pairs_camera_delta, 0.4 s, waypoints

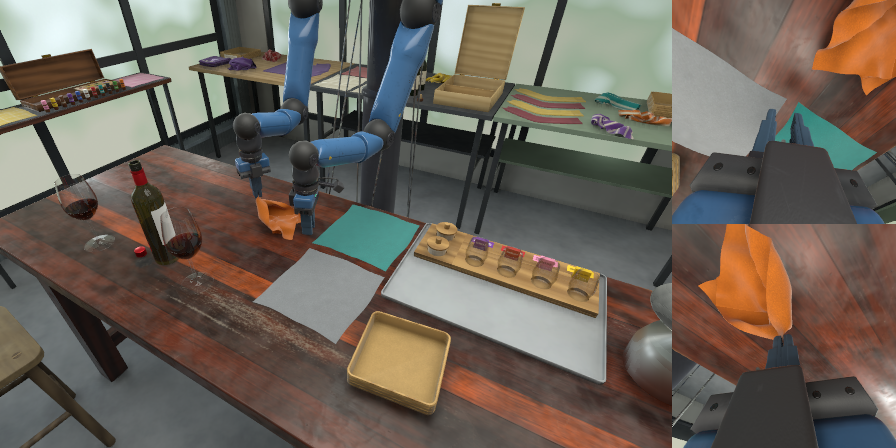R -256 -102 1216, 1 81 58, -89 28 -37, 2. L -79 8 1079, 1 81 59, 15 -58 80, 24. Base. Camera 724, -1 -81 -59

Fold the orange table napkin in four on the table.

R: position x=-19 y=+1 z=+9 rotation rx=+0.1 ry=-12.0 rz=-8.4 grip=+1 | L: position x=-24 y=-8 z=+31 rotation rx=+0.0 ry=+0.5 rz=+0.5 grip=+1 | base forward=+1 left=+0 turn_left=+0.0
